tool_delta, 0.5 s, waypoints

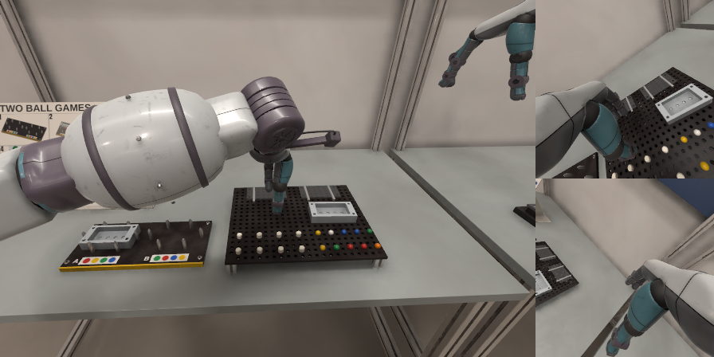R 455 106 565, 0 100 0, -39 0 92, 119, tips 21 -14 152, 30 130 154, 6 130 155. L 20 334 479, 0 100 0, 4 0 -100, 65, tips 21 -15 153, 30 -100 155, 6 -100 155. Base. Head -23 31. Camera 1244, 0 52 86, 100 0 0

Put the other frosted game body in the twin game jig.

R500500500500500500500t500500500 L641488506500501502501t500501500i500500500m500500500
